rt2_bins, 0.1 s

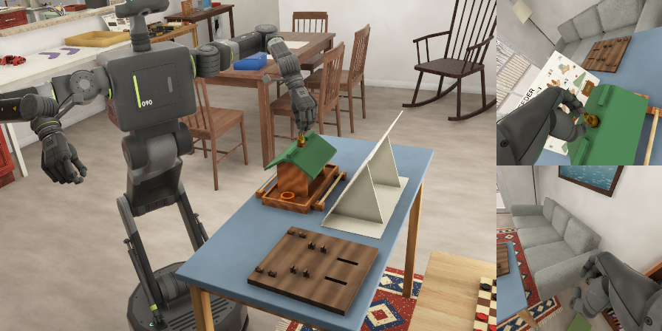R 427 -347 340, 22 35 -91, 92 -38 8, 11, tips 18 29 107, 18 65 108, 7 44 74, -10 40 66, -21 39 60. L 312 419 243, 0 0 -100, -99 12 0, 16, tips 15 -32 124, 24 -62 125, 6 -62 125, -10 -40 66, -21 -39 60. Base. Camera 1542 -494 860, -78 44 -44, 52 85 -8

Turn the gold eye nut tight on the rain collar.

0 128 128 128 128 128 128 225 128 128 128 128 128 128 128 128 128 128 128 128 128 128 128 128 127 128 128 128 158 214 128 128 128 128 128 128 128 128 128 128 128 128 128 128 128 128 128 128
